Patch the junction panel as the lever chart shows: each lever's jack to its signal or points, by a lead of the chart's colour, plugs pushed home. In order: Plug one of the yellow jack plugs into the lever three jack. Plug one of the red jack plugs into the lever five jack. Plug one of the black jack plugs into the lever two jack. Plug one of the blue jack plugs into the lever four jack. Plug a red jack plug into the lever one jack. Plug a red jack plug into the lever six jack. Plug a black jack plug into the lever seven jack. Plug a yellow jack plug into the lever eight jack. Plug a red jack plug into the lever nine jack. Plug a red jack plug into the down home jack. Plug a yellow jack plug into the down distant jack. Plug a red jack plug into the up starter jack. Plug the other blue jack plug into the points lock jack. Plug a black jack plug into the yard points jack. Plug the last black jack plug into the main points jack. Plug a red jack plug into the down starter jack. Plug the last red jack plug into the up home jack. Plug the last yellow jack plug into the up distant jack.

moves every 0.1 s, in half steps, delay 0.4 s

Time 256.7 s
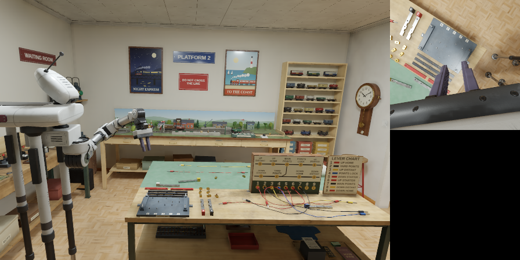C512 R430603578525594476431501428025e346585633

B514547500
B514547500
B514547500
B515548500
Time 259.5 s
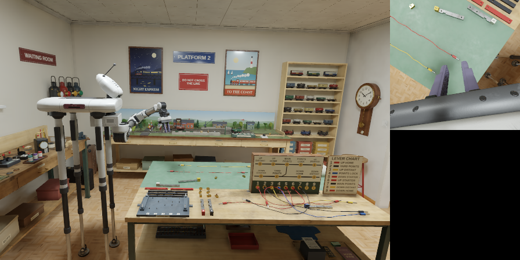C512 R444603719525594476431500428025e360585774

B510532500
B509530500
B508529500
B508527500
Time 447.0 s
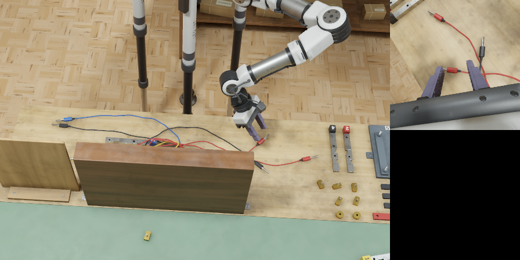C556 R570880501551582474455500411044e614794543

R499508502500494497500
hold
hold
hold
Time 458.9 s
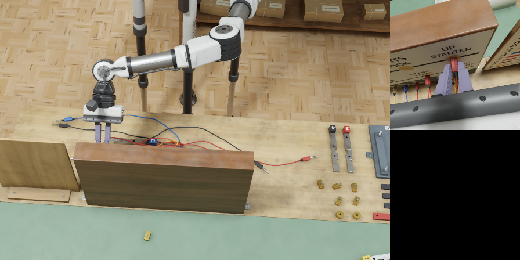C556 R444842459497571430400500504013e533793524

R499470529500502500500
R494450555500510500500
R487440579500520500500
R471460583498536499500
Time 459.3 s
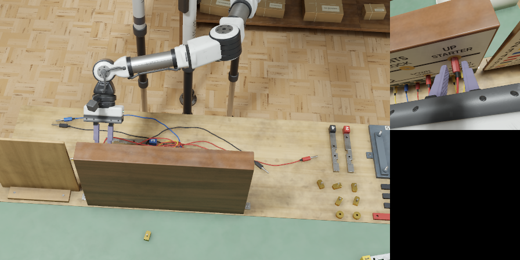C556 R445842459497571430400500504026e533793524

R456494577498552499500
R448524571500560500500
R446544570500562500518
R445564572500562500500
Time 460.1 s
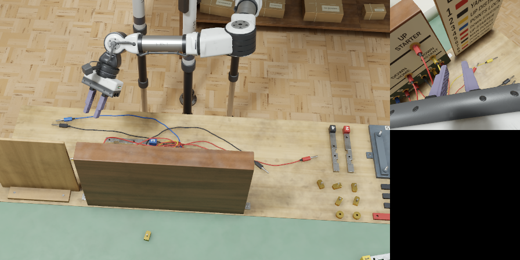C556 R432838487462571440416501554026e543788523

R445608572500562500500e479562495
R445608572499556502500
R448608571500550503500
R454600566502538501500
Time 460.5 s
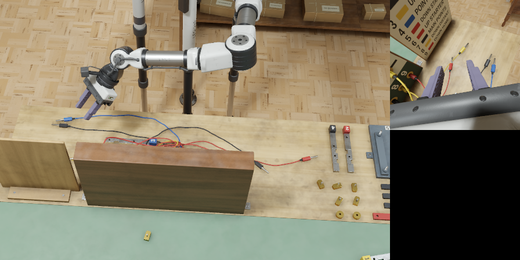C556 R421858502440571463448500585044e545799520

R461586553500524500500
R472562539500514500500
R483538523500508500500
R493516510
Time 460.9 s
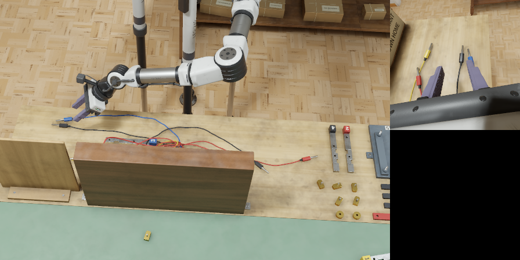C556 R411878515430570486480500598044e538812520

hold
hold
hold
R498502499500498500476
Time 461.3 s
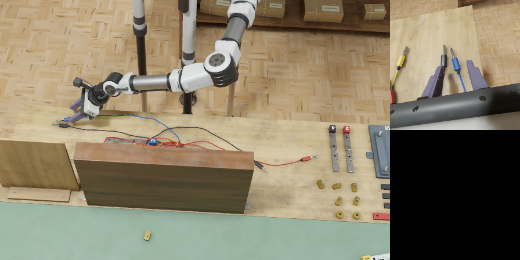C556 R404892524429570495494500600044e531821522

R494504498500492500500e493500502
R490504500501488498500
R488502499501488498500
R490504497500488500500
R490504497500486500500
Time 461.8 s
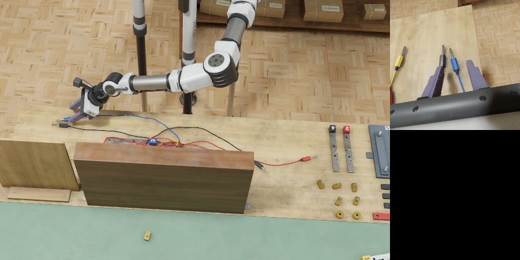C556 R404892524429570494492500600044e531822522

R491506499500490500500
R496508499
R500512500500498500500
R502512501
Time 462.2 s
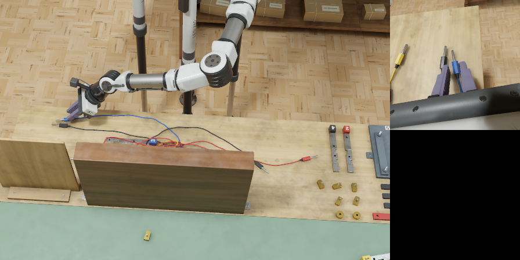C556 R402893523430571488483500599020e528823523

R500512500
R500512500
R500512500
R500512500
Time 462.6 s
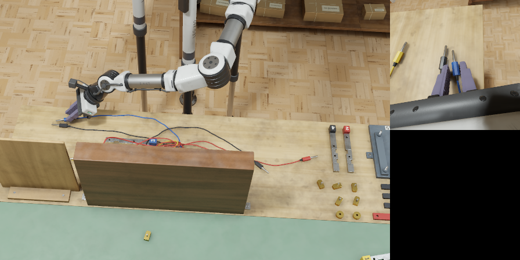C556 R401895523431571486480500598020e527826524

R500512500
R500512500
R500514500
R500500500
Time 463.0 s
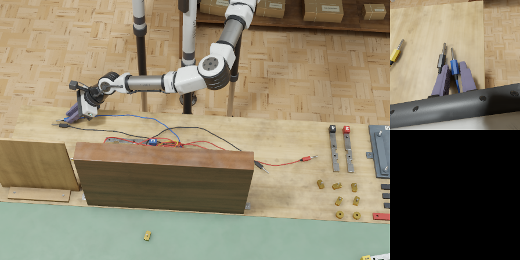C556 R401897523431571486480500598020e526828524

hold
hold
hold
hold
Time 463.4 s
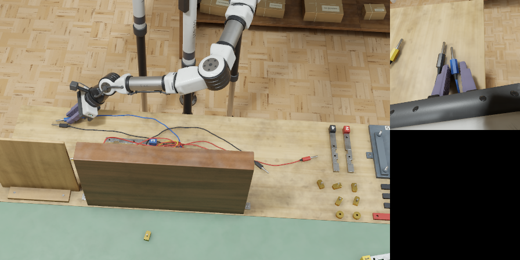C556 R401898523430570485480500598020e527829524

hold
R500500500500500500480
hold
hold
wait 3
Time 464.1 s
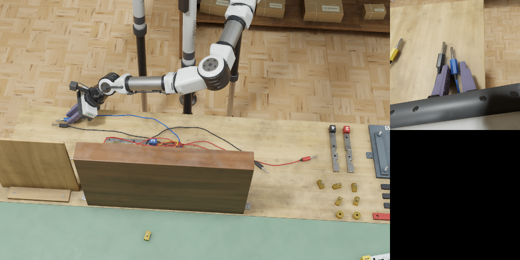C556 R401898523431571486480500598020e526829524

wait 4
R500484500
R501464498
R505436496500498500500
R510414493500494500500e515444489
R530406480500486500500e532438486
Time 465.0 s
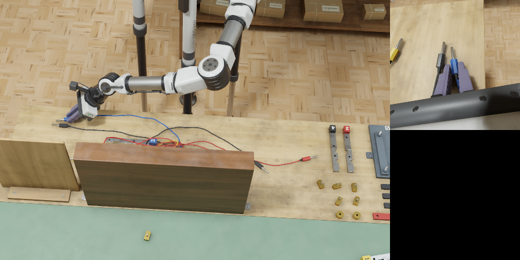C556 R401898523431571486480500598013e526829524

R549408467500476500500e546446484
R562414456500470500500
R567422455501468498500
R570418452500466500500
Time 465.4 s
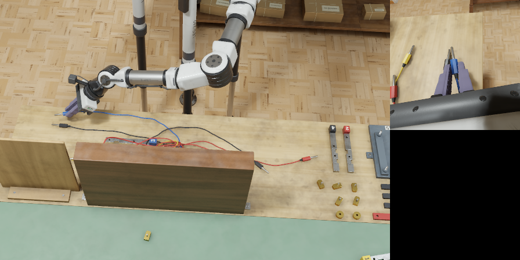C556 R402886523431571484478500597013e529821522

R570422452500466500500e550448497
R571424450500466500500e549442501
R574428450501464498500
R581436447501460498500
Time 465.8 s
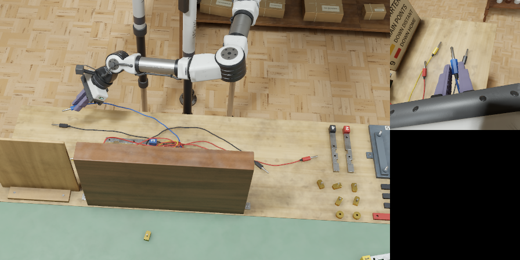C556 R414867515436571471459500591013e540811520

R584440443500458500500
R588450440500458500500
R592460438501456498500
R594468435501454498500
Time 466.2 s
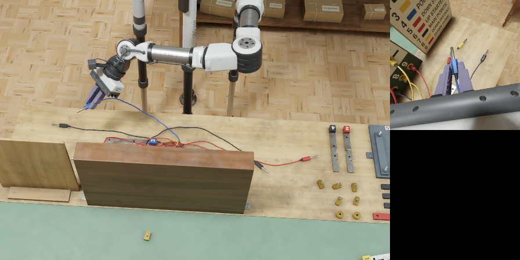C556 R429851504445571456437500578013e550800519

R596472434498452499500e535470510
R591478433498452499500e527472510
R582488431500454500500
R552514432501458498500
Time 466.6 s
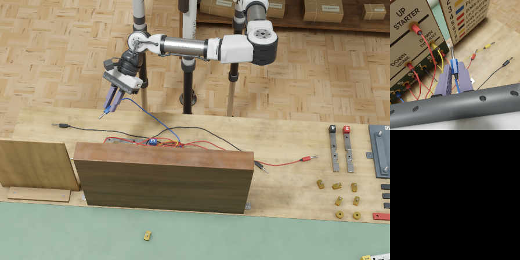C556 R448840492461571441417499555013e561793521

R522534437501466498500
R501536454500476500500
R498526472500486500500
R499512487
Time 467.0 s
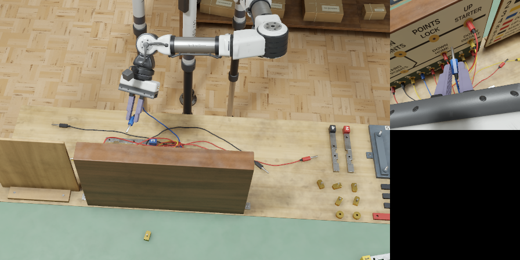C556 R467836478483571431403500524013e567788523

hold
hold
hold
R500502493
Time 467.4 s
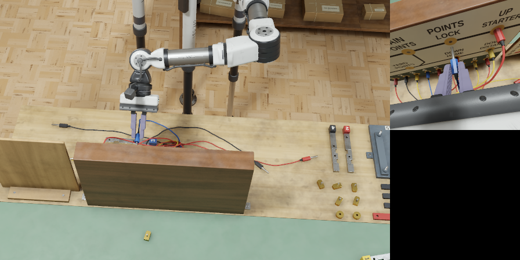C556 R470842468496571430400500505013e561792521

R499504484497500500500
R497504483
R498502486
R499500487
R501500488
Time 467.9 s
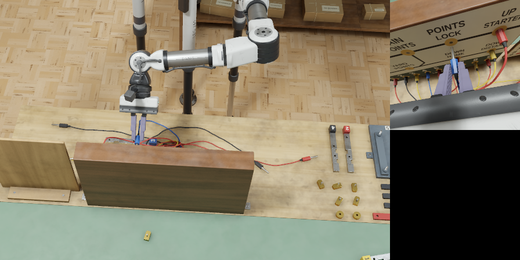C556 R470842467497571430400500505013e561792521

hold
hold
R500500500
hold
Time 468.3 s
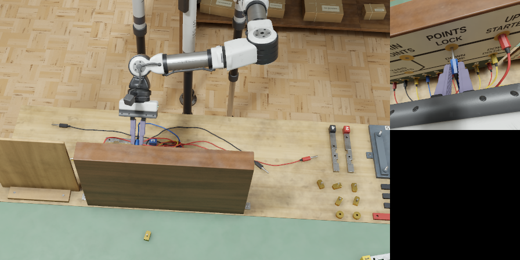C556 R470843464497570429400500505013e560793521

R500500497
R499500492
R499500484
R499500477
R498500472
R498500472
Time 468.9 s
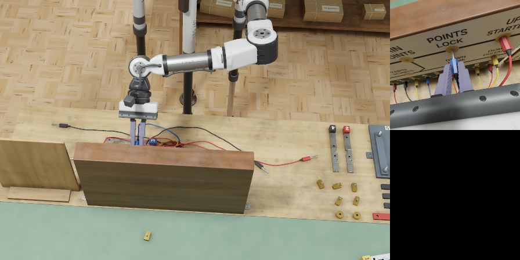C556 R470843463497570429400500505013e560793521

R500502470
R501502468
R500502476
hold
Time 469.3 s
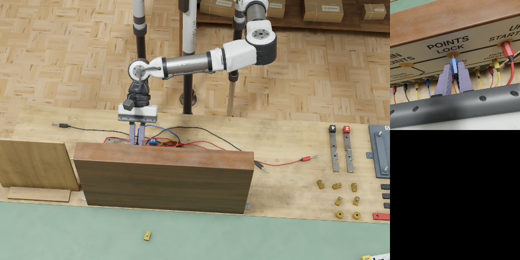C556 R470843460497571429400500505013e559794521

hold
R503500490
R501500498
R503500500
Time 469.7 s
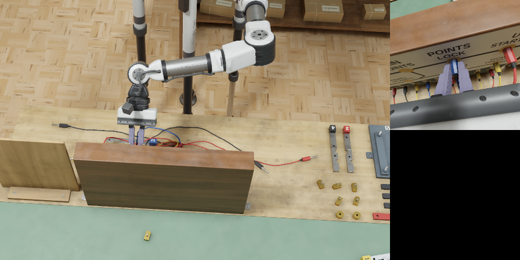C556 R469843457497571430400500505013e558794520

hold
hold
R501500498500500500512
hold
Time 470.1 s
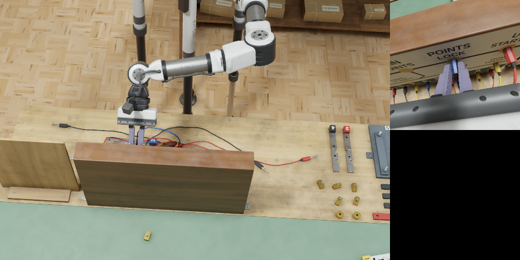C556 R469843457497571430400500505013e558794520

hold
hold
hold
hold
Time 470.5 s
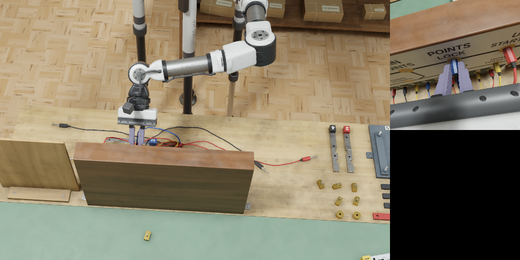C556 R469843457496571429400500505013e559794520

R500494507
R501482518
R497462538500502500500
R491442563500508500500
R474446573500522500500
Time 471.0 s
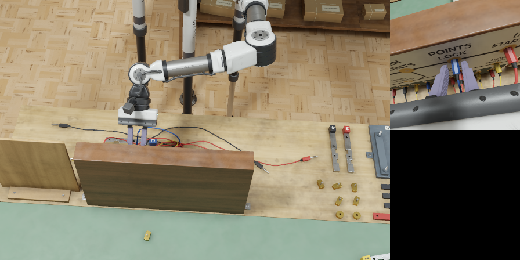C556 R470843457496570429400500505025e559794520

R449474569500540500500
R432502562500552500500
R427514556500556500500
R425516555500556500500
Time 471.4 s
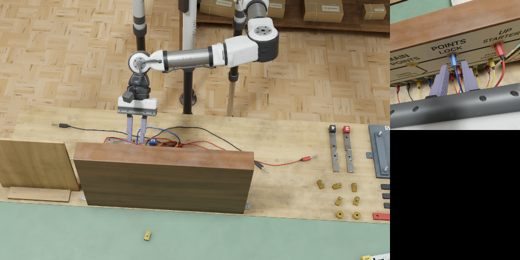C556 R469835465494570429400500508025e561790522

R425518555500556500500
R424524553500556500500e490526493
R425534552500558500500e486530492
R427548553500558500518
